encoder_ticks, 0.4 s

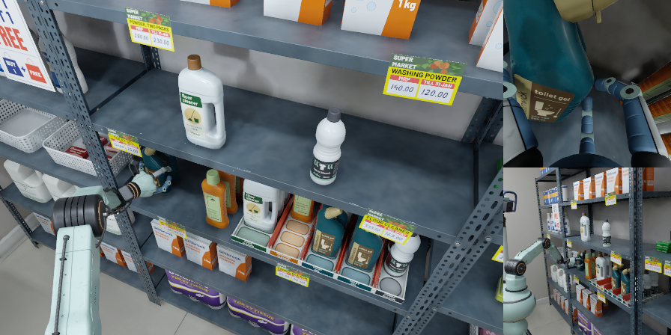R joints -36 61 73 64 -52 50, 721 325 107, 95 -17 -26, -17 -98 0, 88, tips 0 -114 126, 18 11 147, -18 10 147. Torso joints 313. Base. Camera -39 -378 1071, 66 30 -69, 41 -91 0
1636,2745,2880,2774,1455,2620,88,0,-114,126,18,11,147,-18,10,147,313,0,0,2048

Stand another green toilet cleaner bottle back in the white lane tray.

1636,2744,2880,2773,1455,2621,61,0,-82,146,18,10,147,-18,11,147,313,0,0,2048
